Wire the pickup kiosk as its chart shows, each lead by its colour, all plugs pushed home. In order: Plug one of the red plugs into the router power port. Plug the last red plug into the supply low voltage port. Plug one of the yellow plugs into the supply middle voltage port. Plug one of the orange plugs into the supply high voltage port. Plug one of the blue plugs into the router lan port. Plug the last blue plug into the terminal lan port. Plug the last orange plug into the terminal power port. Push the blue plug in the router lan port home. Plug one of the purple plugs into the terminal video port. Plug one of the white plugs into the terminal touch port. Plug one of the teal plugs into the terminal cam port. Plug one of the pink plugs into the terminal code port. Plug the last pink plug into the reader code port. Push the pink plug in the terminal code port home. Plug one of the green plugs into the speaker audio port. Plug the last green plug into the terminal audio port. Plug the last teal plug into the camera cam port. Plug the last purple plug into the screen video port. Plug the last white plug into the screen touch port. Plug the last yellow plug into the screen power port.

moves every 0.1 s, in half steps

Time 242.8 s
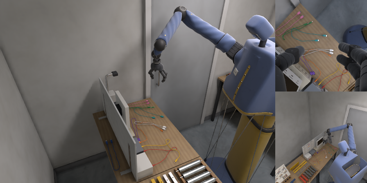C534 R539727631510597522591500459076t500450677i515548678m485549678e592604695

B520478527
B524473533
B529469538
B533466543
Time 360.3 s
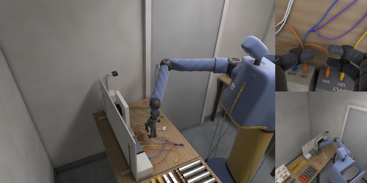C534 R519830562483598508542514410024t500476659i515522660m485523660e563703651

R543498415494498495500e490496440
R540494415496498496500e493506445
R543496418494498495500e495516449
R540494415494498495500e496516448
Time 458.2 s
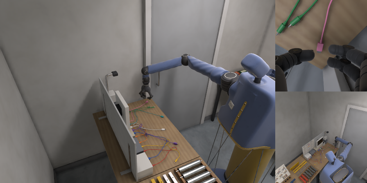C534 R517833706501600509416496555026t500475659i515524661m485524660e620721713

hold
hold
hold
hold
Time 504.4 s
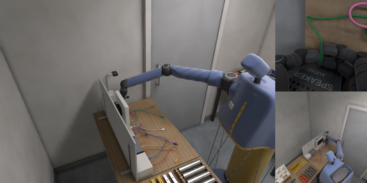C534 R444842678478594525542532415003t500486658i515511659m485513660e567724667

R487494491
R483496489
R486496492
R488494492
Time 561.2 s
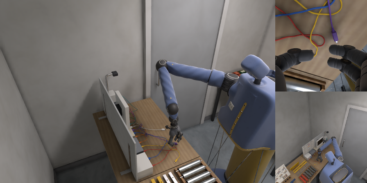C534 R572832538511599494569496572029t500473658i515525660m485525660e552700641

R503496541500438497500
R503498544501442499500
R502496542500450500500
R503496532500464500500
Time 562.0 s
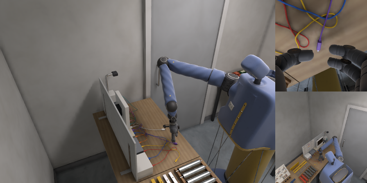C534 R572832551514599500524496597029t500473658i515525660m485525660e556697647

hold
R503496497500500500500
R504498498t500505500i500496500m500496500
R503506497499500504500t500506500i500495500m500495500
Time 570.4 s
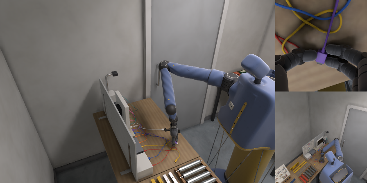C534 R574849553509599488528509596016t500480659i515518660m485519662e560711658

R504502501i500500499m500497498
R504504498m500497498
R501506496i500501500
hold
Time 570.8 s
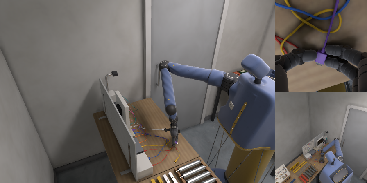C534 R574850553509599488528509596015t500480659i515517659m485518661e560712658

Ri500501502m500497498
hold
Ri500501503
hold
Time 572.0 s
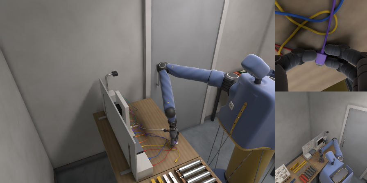C534 R574850554513599499536496593014t500480659i515516659m485518660e555710649

Ri500505504
Rt500504498i500500501
R499504501t500510495i500494498m500492497
R497504503t500515492i500489495m500488494
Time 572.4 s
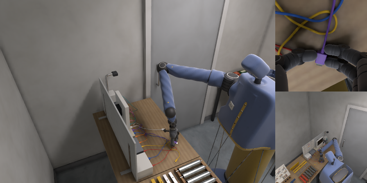C534 R574850554513599499536496593014t500480658i515515659m485518660e555710648

R497502500500500500500t500516491i500487494m500486493
hold
Rm500485493
hold
hold
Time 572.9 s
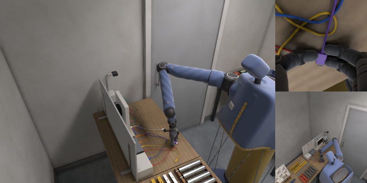C534 R573850554513599499536496593011t500482657i515514658m485518660e555710648

hold
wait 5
R500482500
R499460501500502500500e509474517
R496430502500514500500e517456529
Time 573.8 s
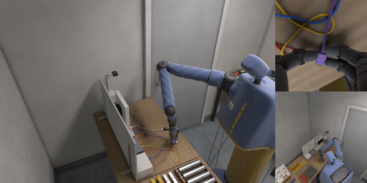C534 R573845555513599499538496593011t500482657i515514659m485518660e556708650

R496410504499526499500e527446541
R492402506497534500500e535444551
R488408510497538500500
R472420518499542499500
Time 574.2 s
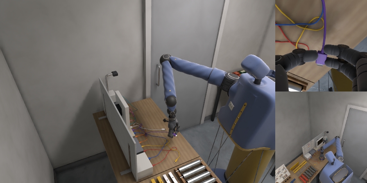C534 R570825557512599493560498580011t500482657i515514659m485518660e563696660

R457434529499544499500
R446452535499546499500
R441468541497548500500e548494560
R439478542499550501500
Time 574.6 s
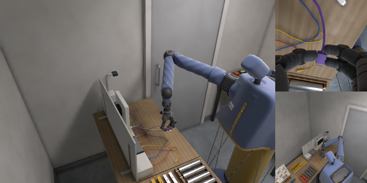C534 R559817564509599488581499558011t500482657i515514659m485518660e572692673

R438482544499550501500
R439486542499550501500
R439488542500550503500
R438488541499550504500e531506534
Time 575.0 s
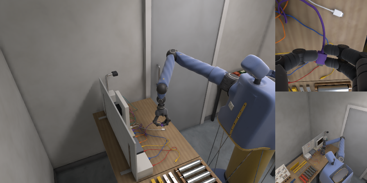C534 R544814575503599485598500520011t500482657i515514659m485518660e580694682

R441486541499550504500
R441484541500550503500
R441486541500550503500
R439488542499550504500
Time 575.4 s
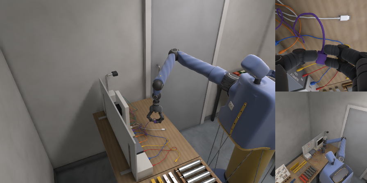C534 R532811583496599484599502487011t500482657i515514659m485518660e586695687

R439486542500550506500e516502515
R438484541502550504500
R437484539502548504500
R435486544502548504500
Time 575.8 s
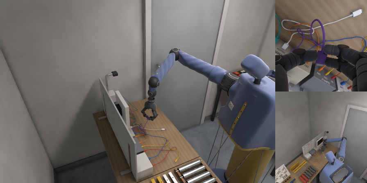C534 R516809594488598487585504448011t500482657i515514659m485518660e588695690

R432486544502546504500
R428486540502544504500e490500491
R424490533502542504500e479494478
R414494519503540503500e465494465
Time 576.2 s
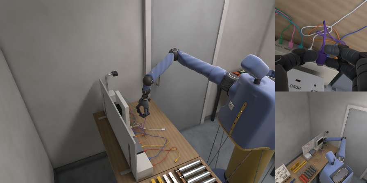C534 R499807602483598492564505423011t500482657i515514659m485518660e586694687

R410500504503534503500e454504455
R409506484500522503500e445502441
R417512475500512503500e447506440
R439508474
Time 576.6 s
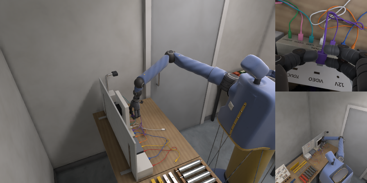C534 R481809600482598495551505414011t500482657i515514659m485518660e575694676

R464504480
R487498491
R498498496501500501500
hold
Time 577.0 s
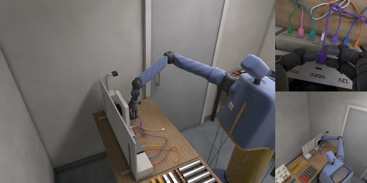C534 R477810598481598496551506414011t500482657i515514659m485518660e572695672

hold
hold
hold
R500496497
R496496496
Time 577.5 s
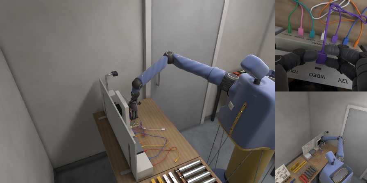C534 R477810598481598496551506415011t500482657i515514659m485518660e571695672

R491498495500500497500
R491498495
R491500495
R491500495
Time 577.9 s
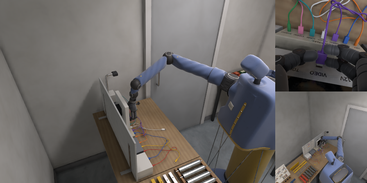C534 R475810597483598496552505414011t500482657i515514659m485518660e570695669

R493498493
R493496493
R494494495
R491494495t500516491i500487494m500484492
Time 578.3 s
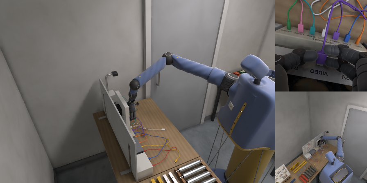C534 R473811597483598496552506415011t500482657i515514659m485518661e568695668

R491494495
R490494493
R488494492
R487494491
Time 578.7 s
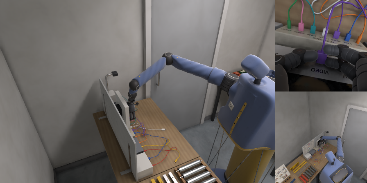C534 R472811596483598496552506415011t500483658i515513659m485519661e567695666

R487494491
hold
hold
R496496496i500488494
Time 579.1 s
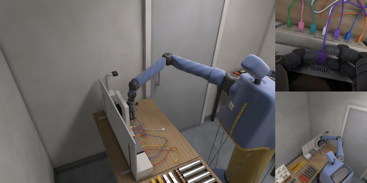C534 R471811596483598496552506414011t500483658i515514659m485519661e567695666

R498496496t500510494i500494496m500490494
R500496497t500499499i500504499m500499497
Rt500492501i500510501m500505499
R498494496t500491502i500510502m500505500
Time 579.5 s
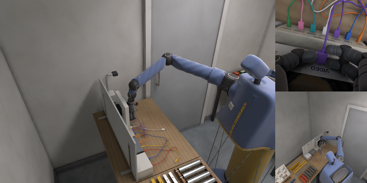C534 R471811596482598496552506415017t500480657i515518658m485520660e567696666

Ri500509502m500505500
Rt500498501i500503501m500505501
hold
Rt500501500i500499500m500503501
R503492497m500503501
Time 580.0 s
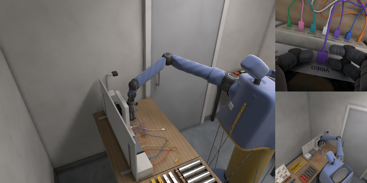C534 R471811596482598496552506415028t500474659i515525660m485524660e567695666

R507480498
R520468502
R556470513500496500500m500500501e530488538
R589480525501488499500m500498500e548492560
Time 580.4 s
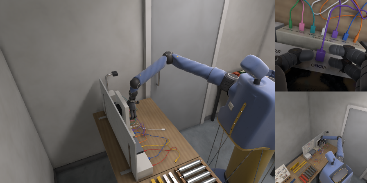C534 R476806597482598496553506415028t500475659i515524660m485527661e571693671

R595490527500472497500e552500564
R582496523498456496500e549506559
R567500518498446496500e540506545
R560502514498442496500e537504540
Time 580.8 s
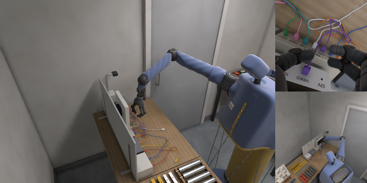C534 R492805602485598492571505430028t500475659i515524660m485525661e582693683

R558502510498442496500e531504531
R557504512498442496500e527506527
R556506508500440494500e519504520
R551508504501440496500e510500509
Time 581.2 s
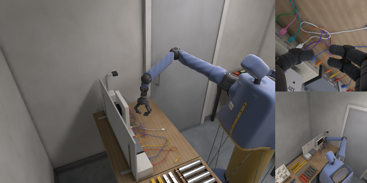C534 R505807605493599485596502472027t500475659i515524660m485525660e588693689

R548512498501440496500e503500503
R547516497501440496500e499502499
R545516495501440496500e494500495
R545520492501440496500e488498489
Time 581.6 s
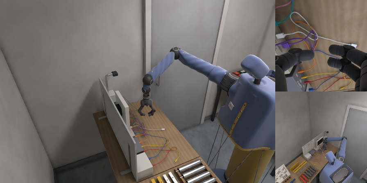C534 R515810605502599485599500516027t500475659i515524660m485525660e589692690

R543520488503440497500
R542522487503440497500
R542522487503440497500
R542522487503440497500e479496478
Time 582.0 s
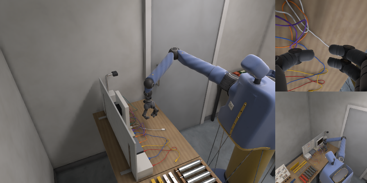C534 R523815603509599489585498553027t500475659i515524660m485525660e585691686

R545524487503440497500e478494477
R545524487504442498500e478494477
R546524485504442498500e478496477
R549526485504442498500e478502477
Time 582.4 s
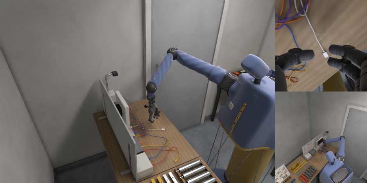C534 R532821600514599497553495584027t500475659i515524660m485525660e580690681

R552526485503442500500e479500475
R555528485503444500500
R555528485503450500500
R552528485503456500500
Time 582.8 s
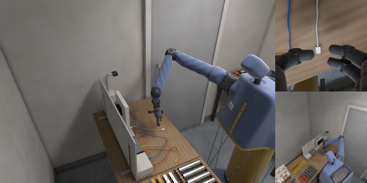C534 R544828597514599506509493599027t500475659i515524660m485525660e576690676

R541522488503470500500
R527512492500482500500
R515504495500492500500
hold
